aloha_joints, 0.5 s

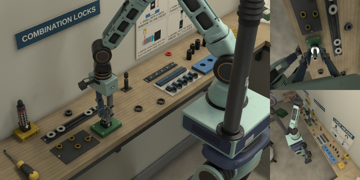R joints -23 33 19 115 -18 35 -36, 374 272 70, 0 0 -100, 100 0 0, 33. Torso joints 418. Base. Camera -614 1102 1154, 56 -57 -60, -71 -71 0
[-0.395, 0.572, 0.332, 2.004, -0.314, 0.619, -0.634, 0.24, 0.418, 0.000, 0.000, 0.000]

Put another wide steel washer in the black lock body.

[-0.397, 0.574, 0.330, 2.004, -0.316, 0.615, -0.632, 0.32, 0.418, 0.000, 0.000, 0.000]
